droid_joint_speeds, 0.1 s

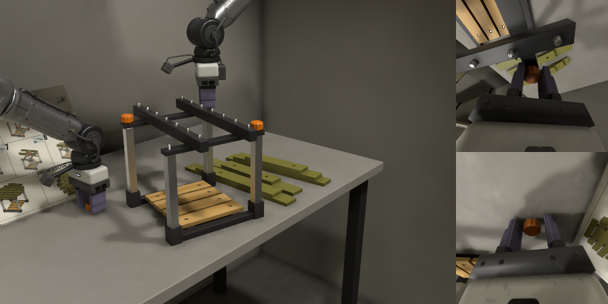R joints -11 5 -100 56 -14 -55 -1, -123 0 757, 0 0 -100, -94 -34 0, 42. L joints -50 63 -55 122 -23 -52 155, -105 319 977, 0 1 -100, -91 40 0, 27. Torso joints 652. Base. Camera 1052 -291 1317, -81 47 -35, 50 86 -1

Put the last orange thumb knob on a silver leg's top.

[0.00, 0.01, 0.00, 0.00, 0.00, 0.01, 0.00, 0.55, 0.00, 0.00, 0.00, 0.00, 0.00, 0.00, 0.00, 0.81, -0.001, 0.000, 0.000, 0.00]
